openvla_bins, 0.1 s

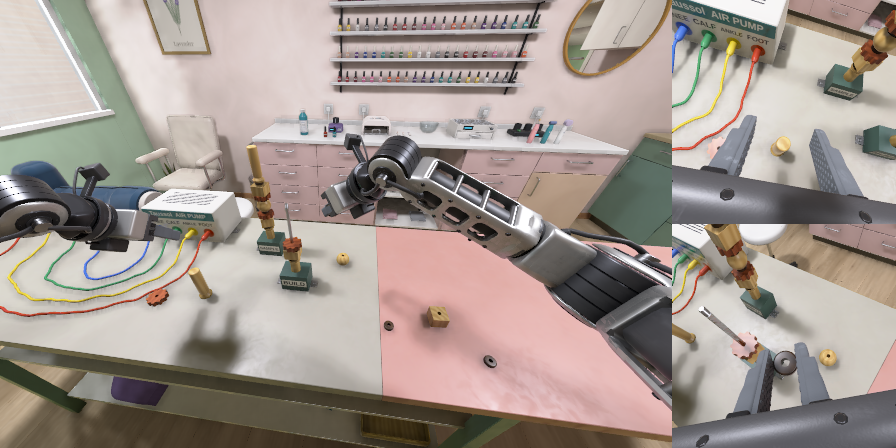R -7 -34 502, -44 25 87, 78 -37 50, 23. L -380 23 482, 4 21 98, 100 4 -5, 54. Base. Head 6 36. Camera 524, 0 -81 -58

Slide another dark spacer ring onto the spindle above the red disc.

113 124 120 128 123 125 0 128 128 128 128 128 128 126 128 128 128 128 128
